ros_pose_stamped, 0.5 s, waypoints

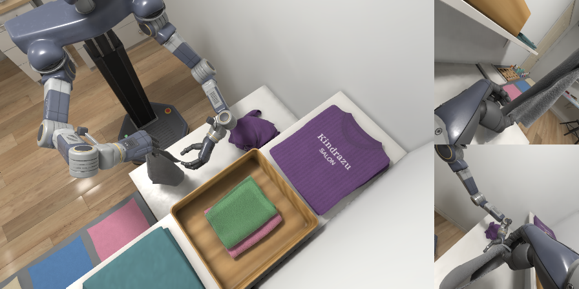R 573 -93 478, -1 17 -99, -8 98 17, 0, tips 17 44 122, 22 57 126, 4 54 124, -13 50 122, -28 52 109. L 593 4 256, -43 -83 -37, -89 45 3, 26, tips 15 -26 124, 21 -67 125, 4 -68 125, -13 -68 121, -27 -70 109. Base. Camera 960 -88 1286, -30 21 -93, 58 81 0
right_pose: {position: {x: 0.5733, y: -0.0930, z: 0.4780}, orientation: {x: 0.042, y: -0.995, z: -0.086, w: 0.001}}
right_gripper: {position: 0.0000}
right_thumb: {thumb_x: 0.0173, thumb_y: 0.0441, thumb_z: 0.1221}
right_index: {index_x: 0.0218, index_y: 0.0569, index_z: 0.1259}
right_middle: {middle_x: 0.0038, middle_y: 0.0540, middle_z: 0.1240}
right_ring: {ring_x: -0.0127, ring_y: 0.0502, ring_z: 0.1218}
right_little: {little_x: -0.0280, little_y: 0.0520, little_z: 0.1091}
left_pose: {position: {x: 0.5934, y: 0.0040, z: 0.2562}, orientation: {x: 0.442, y: -0.699, z: 0.284, w: 0.486}}
left_gripper: {position: 0.0262}
left_thumb: {thumb_x: 0.0148, thumb_y: -0.0262, thumb_z: 0.1243}
left_index: {index_x: 0.0210, index_y: -0.0672, index_z: 0.1255}
left_middle: {middle_x: 0.0038, middle_y: -0.0676, middle_z: 0.1253}
left_ring: {ring_x: -0.0126, ring_y: -0.0679, ring_z: 0.1213}
left_little: {little_x: -0.0275, little_y: -0.0698, little_z: 0.1091}
base: {forward: 0.0000, left: 0.0000, turn_left: 0.000}

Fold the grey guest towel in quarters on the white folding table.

right_pose: {position: {x: 0.5732, y: -0.0933, z: 0.4780}, orientation: {x: 0.042, y: -0.995, z: -0.086, w: 0.001}}
right_thumb: {thumb_x: 0.0173, thumb_y: 0.0579, thumb_z: 0.1164}
right_index: {index_x: 0.0197, index_y: 0.0435, index_z: 0.1206}
right_middle: {middle_x: 0.0041, middle_y: 0.0511, middle_z: 0.1225}
right_ring: {ring_x: -0.0127, ring_y: 0.0501, ring_z: 0.1219}
right_little: {little_x: -0.0279, little_y: 0.0520, little_z: 0.1091}
left_pose: {position: {x: 0.5994, y: 0.0152, z: 0.2604}, orientation: {x: 0.442, y: -0.698, z: 0.284, w: 0.486}}
left_gripper: {position: 0.0264}
left_thumb: {thumb_x: 0.0149, thumb_y: -0.0260, thumb_z: 0.1243}
left_index: {index_x: 0.0210, index_y: -0.0673, index_z: 0.1255}
left_middle: {middle_x: 0.0038, middle_y: -0.0677, middle_z: 0.1253}
left_ring: {ring_x: -0.0126, ring_y: -0.0680, ring_z: 0.1213}
left_little: {little_x: -0.0275, little_y: -0.0702, little_z: 0.1091}
base: {forward: 0.0002, left: 0.0000, turn_left: 0.000}
